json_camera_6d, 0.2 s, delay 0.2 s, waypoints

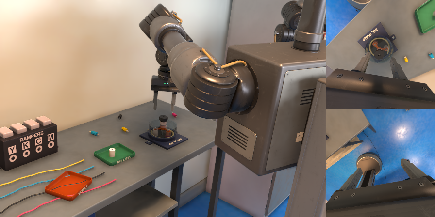R 444 -86 1494, -8 92 38, 86 -13 49, 110. L 3 -6 1498, -8 92 38, -100 -7 -3, 56. Base. Camera 700, 8 -92 -38
{"right": {"position": [0.444, -0.086, 1.494], "rotation": [-0.496, -0.365, 0.788, 0.865, -0.127, 0.486], "gripper": 0.110}, "left": {"position": [0.003, -0.006, 1.498], "rotation": [-0.001, 0.378, -0.926, -0.997, -0.075, -0.029], "gripper": 0.056}, "base": [0.000, 0.000, 0.000]}

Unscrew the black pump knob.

{"right": {"position": [0.444, -0.086, 1.494], "rotation": [-0.496, -0.365, 0.788, 0.865, -0.127, 0.486], "gripper": 0.110}, "left": {"position": [0.003, 0.016, 1.515], "rotation": [-0.287, 0.341, -0.895, -0.954, -0.181, 0.237], "gripper": 0.048}, "base": [0.000, 0.000, 0.000]}
